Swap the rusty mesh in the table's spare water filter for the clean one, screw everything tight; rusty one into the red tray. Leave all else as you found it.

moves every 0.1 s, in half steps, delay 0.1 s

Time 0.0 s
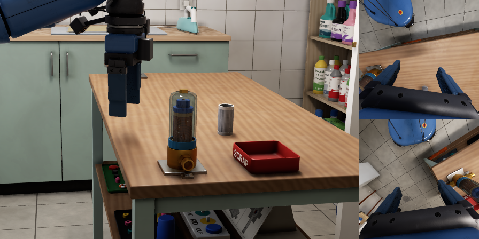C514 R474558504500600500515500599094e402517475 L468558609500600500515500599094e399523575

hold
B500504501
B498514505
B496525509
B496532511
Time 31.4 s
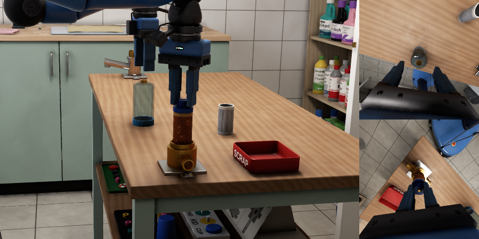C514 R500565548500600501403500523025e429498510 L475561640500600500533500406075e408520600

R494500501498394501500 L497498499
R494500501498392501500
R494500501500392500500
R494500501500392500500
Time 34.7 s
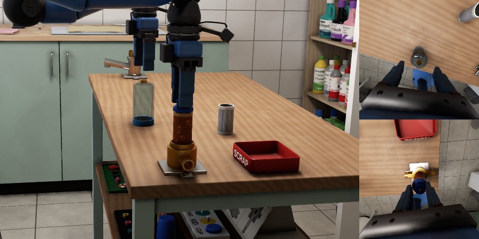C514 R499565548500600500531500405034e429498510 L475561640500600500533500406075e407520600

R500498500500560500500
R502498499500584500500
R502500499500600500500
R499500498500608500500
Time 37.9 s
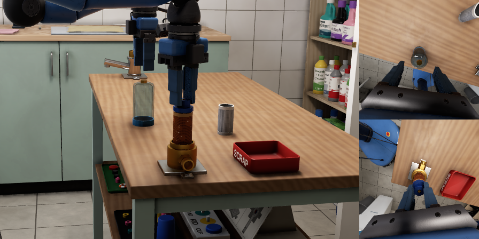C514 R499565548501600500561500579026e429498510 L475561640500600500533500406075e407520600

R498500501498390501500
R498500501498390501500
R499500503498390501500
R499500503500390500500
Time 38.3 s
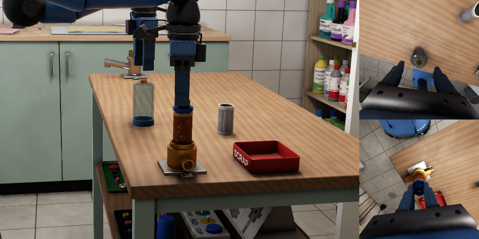C514 R499564548500600500482500598026e429498510 L475561639500600500533500406075e408520600

R500500504500390500500
R498500505500390500500
R498500505500390500500
R498500508500390500500
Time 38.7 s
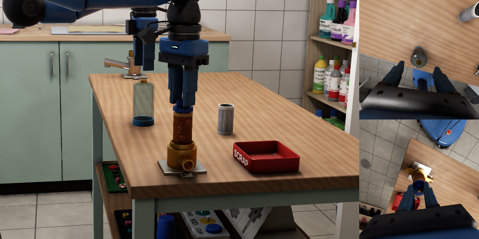C514 R499564547500600500421500561026e429498510 L475561639500600500533500406075e408520600

R498500508500390500500
R495500507501390502500
R494500506501390502500
R494500506501390502500
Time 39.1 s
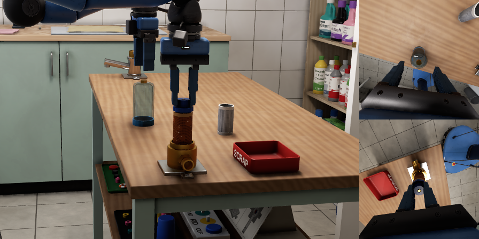C514 R500564547501600500402501482025e429498510 L475561639500600500533500406075e408520600

R492500507499390503500
R492500507498390501500
R492500507499388503500
R492500507499390503500
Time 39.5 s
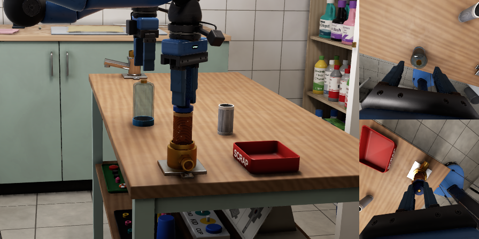C514 R500564548501600500447500415025e429498510 L475561639500600500533500406075e408520600

R491500505499392503500
R491500505499406503500
R491500505499428503500
R490500503498460501500
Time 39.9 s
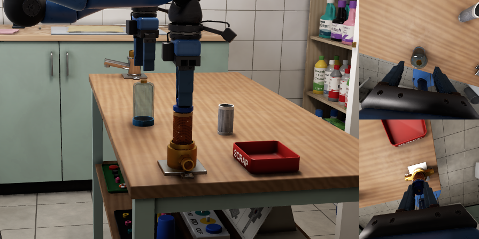C514 R500564548501600500519500402025e430498510 L475561640500600500533500406075e407520600

R490500503500486500500
hold
hold
R496498500500500500500
hold
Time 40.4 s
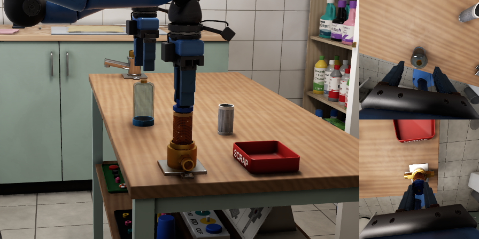C514 R500564548501600500531500405025e429498510 L475561640500600500533500406075e407520600

hold
hold
R497498499500500500500
hold
hold
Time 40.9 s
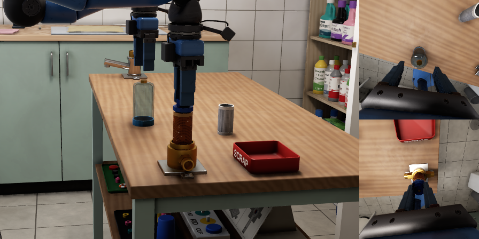C514 R500564548501600500531500405025e429498510 L475561640500600500533500406075e407520600

hold
R497498499500500500500
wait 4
R496500500498502501510
R492500502498502501509
hold
R492500502498508501500
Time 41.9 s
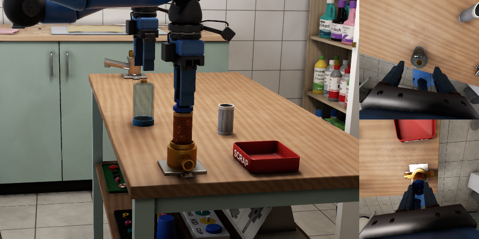C514 R500564548501600500532500405027e429498510 L475561639500600500533500406075e408520600

R497498502500532500500
R498498501500560500500
R500498500500584500500
R502500499500600500500
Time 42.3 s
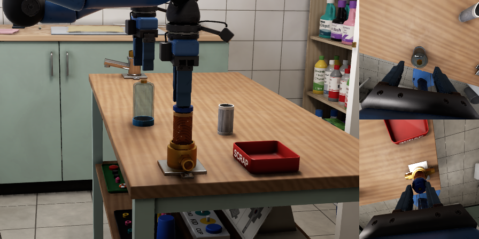C514 R499564548500600500508500400034e429498510 L474561640500600500533500406075e407520600

R502500499500608500500
R499500498500610500500
R497498499500610500500
R498498501500610500500
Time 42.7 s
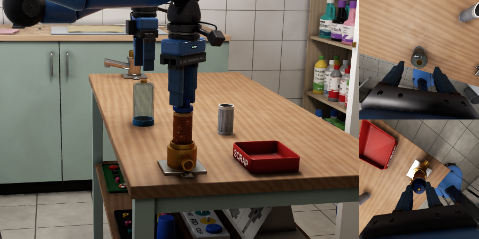C514 R499564548500600500434500425034e429498510 L475561640500600500533500406075e407520600

R500498500500610500500
R500500500500610500500
R500500500500610500500
R500500500500610500500
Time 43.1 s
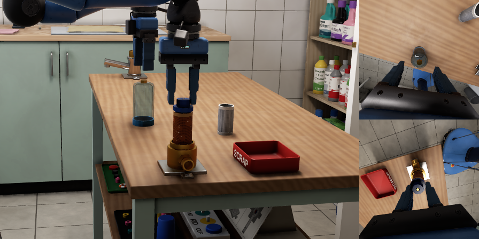C514 R499564548500600500400500499034e429498510 L474561640500600500533500406075e407520600

R499500498500610500500
R499498498500610500500
R500498500500608500500
R500498500500608500500
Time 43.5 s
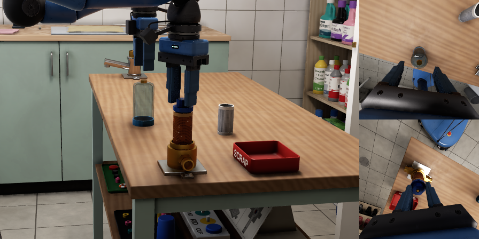C514 R499564548500600500432500574034e429498510 L475561640500600500533500406075e407520600

R500500500500610500500
R500500500500610500500
R500500500500610500500
R498500501500610500500
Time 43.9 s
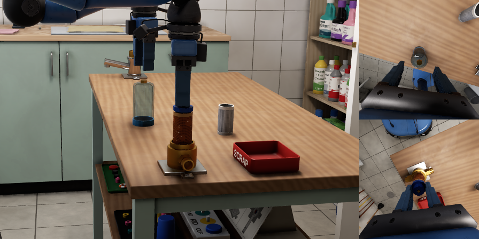C514 R499564548500600500519500598034e430497510 L475561640500600500533500406075e407520600

R498498501500610500500
R500498500499606498500
R499500498499592498500
R499500498502572499480
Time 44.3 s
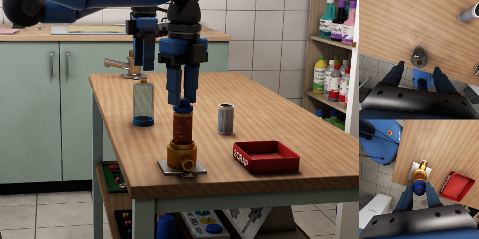C514 R499564548500600500579500561034e429497510 L474561640500600500533500406075e407520600

R500500500502542499500
R500500500500516500500
hold
R495500498499494503500
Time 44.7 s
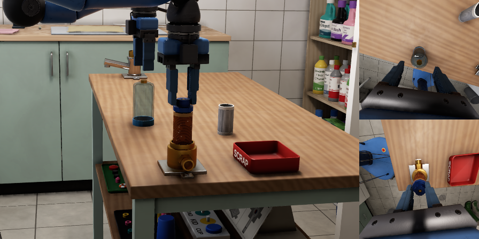C514 R500564549501600500596499529026e429498510 L475561640500600500533500406075e407520600

R495500498500468500500
R495500498500440500500
R496498498498414501500
R497498499498396501500
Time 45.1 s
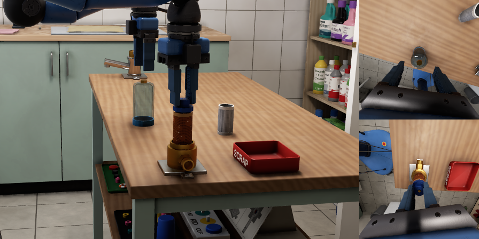C514 R500564548501600500586499550025e429498510 L475561640500600500533500406075e408520600

R497498499498390501500
R497498499498390501500
R498498501498390501500
R498498501498390501500
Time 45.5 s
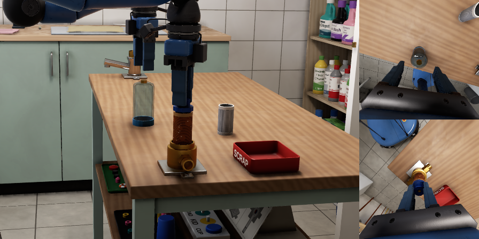C514 R499564548500600501513499599025e429498510 L475561639500600500533500406075e407520600

R499498503498390501500
R499498503497390499500
R498498505499390498500
R498498505500390500500
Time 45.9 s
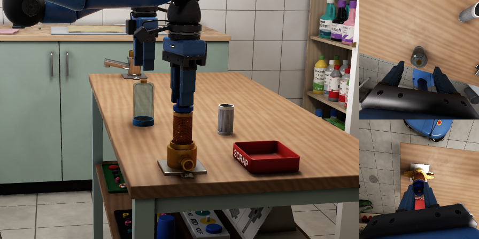C514 R499564547500600500444500583025e429498510 L475561639500600500533500406075e408520600

R497498506500390500500
R497498506500390500500
R495498507500390500500
R495498507500390500500
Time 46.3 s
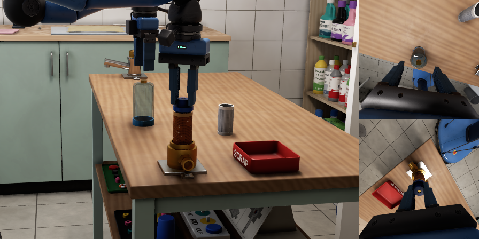C514 R500564547500600500401500514025e429498510 L475561639500600500533500406075e408520600

R493498508500388500500
R493498508500388500500
R491498508500390500500
R491498508500390500500
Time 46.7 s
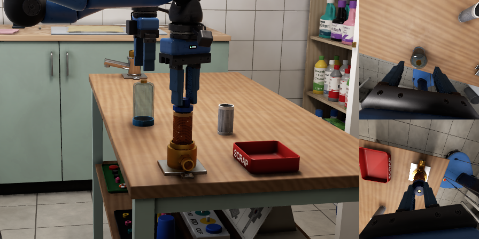C514 R500564547500600500424500435025e430498510 L475561639500600500533500406075e408520600

R491498508501390502500
R490498506501392502500
R489498504499406503500
R489498504499428503500
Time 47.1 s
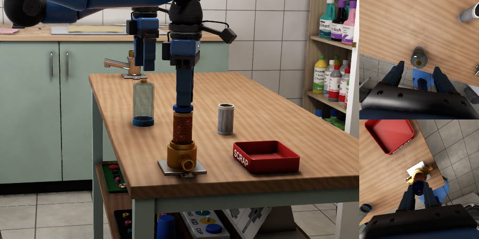C514 R501564548501600500505500400025e430498510 L475561640500600500533500406075e407520600

R489498504499460503500
R488498502499486503500
hold
hold
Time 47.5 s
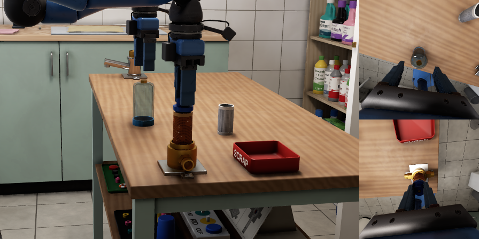C514 R501564548501600500531500405025e429498510 L475561640500600500533500406075e407520600

R496498500500500500500
hold
hold
hold
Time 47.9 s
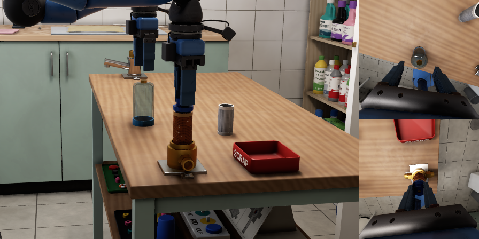C514 R501564548501600500531500405025e430497510 L475561640500600500533500406075e407520600

R497498499500500500500
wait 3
R497498499500500500500
hold
hold
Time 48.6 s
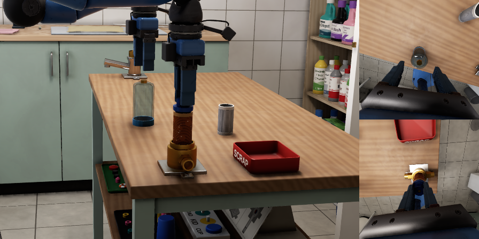C514 R501564548501600501532500405025e430497510 L475561640500600500533500406075e407520600

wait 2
R494498501500502500510
R489498501498502501509
R489498501499502503500
R491498500500508500500
R497498502500532500500
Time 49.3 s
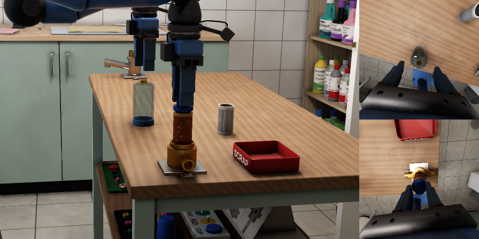C514 R499564548500600500529500404034e429498510 L475561640500600500533500406075e408520600

R498500501500560500500
R502500499500584500500
R502500499500600500500 L502500499
R500500500500608500500
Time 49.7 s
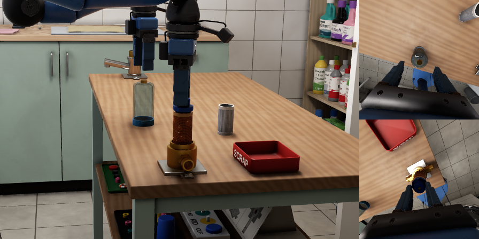C514 R499564548500600500480500402034e429498510 L474561640500600500533500406075e407520600

R500500500500610500500
R497498499500610500500
R500498500500610500500
R500500500500610500500
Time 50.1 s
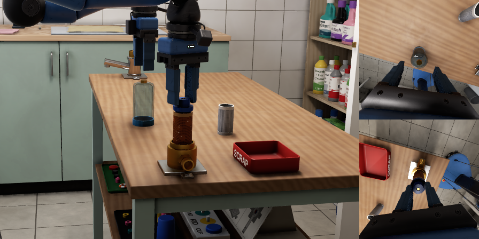C514 R499564548500600500414500449034e429498510 L475561640500600500533500406075e407520600

R500500500500610500500
R500498500500610500500
R500498500500608500500
R500500500500608500500
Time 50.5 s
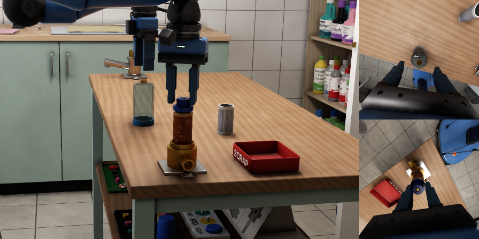C514 R499564548500600500405500530034e429498510 L475561640500600500533500406075e407520600

R499500498500610500500
R499498498500610500500
R498498501500610500500
R500500500502610499500
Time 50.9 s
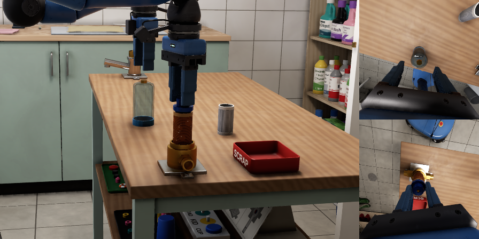C514 R499564548500600500468500595034e429498510 L475561640500600500533500406075e407520600

R500500500502610499500
R500500500500610500500
R500498500500610500500
R500498500500610500500
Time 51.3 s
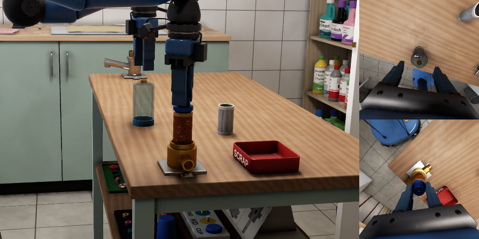C514 R499564548500600500539500592034e429498510 L475561640500600500533500406075e407520600

R498500501500606500500
R498500501500592500500
R499500498500572500480
R499500498500542500500
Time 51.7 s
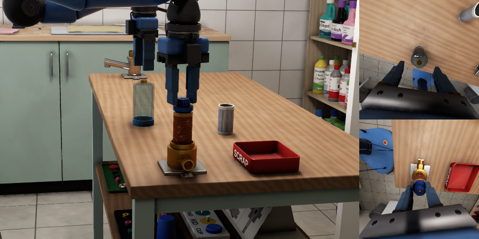C514 R499564548500600500591500541034e429498510 L475561640500600500533500406075e407520600

R500500500500516500500
hold
R500498500500492500500
R495498498500468500500
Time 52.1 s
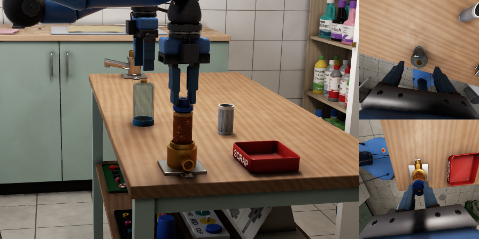C514 R500564549500600500595500530025e430497510 L475561640500600500533500406075e407520600

R495498498500442500500
R496498498498416501500
R497498499498398501500
R497498499498390501500
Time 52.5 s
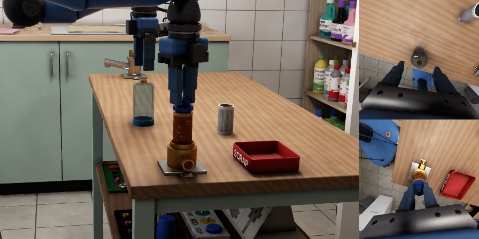C514 R499564548500600500569500572025e429498510 L475561640500600500533500406075e408520600

R498498501500390500500
R498498501498390501500
R498498501498390501500
R499498503500390500500
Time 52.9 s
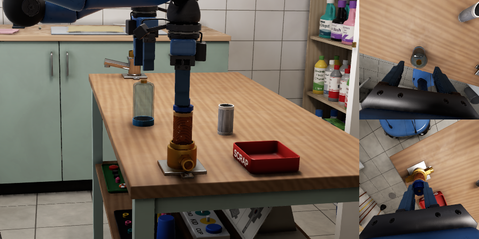C514 R499564548500600500492500600025e429498510 L475561639500600500533500406075e408520600

R499498503500390500500
R498498505500390500500
R498498505500390500500
R497498506500390500500
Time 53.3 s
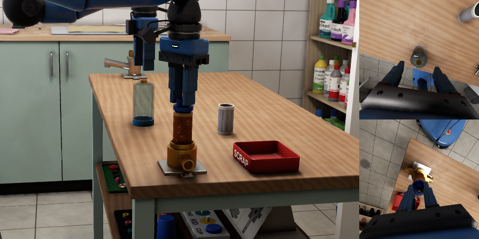C514 R499564547500600500421500561025e429498510 L475561639500600500533500406075e408520600

R498498508500388500500
R496498509500388500500
R495498507500390500500
R493498508500390500500
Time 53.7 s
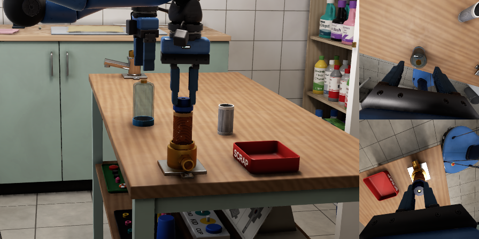C514 R500564547500600500402500482025e430498510 L475561639500600500533500406075e408520600

R493498508500390500500
R492498509500390500500
R491498508500390500500
R491498508501390502500
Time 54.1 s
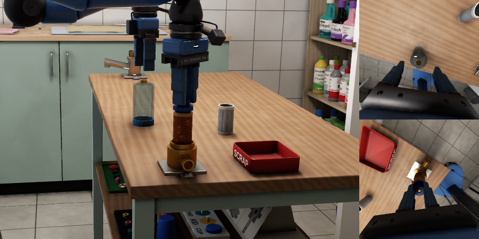C514 R501564547501600500447500415025e430498510 L475561639500600500533500406075e408520600

R490498506501392502500
R490498506501406502500
R489498504499428503500
R490496503499458503500
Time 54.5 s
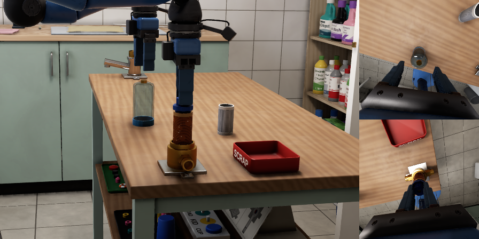C514 R500564548502600500524499403025e429498510 L475561640500600500533500406075e407520600

R490494503
R489492501
hold
R489494501
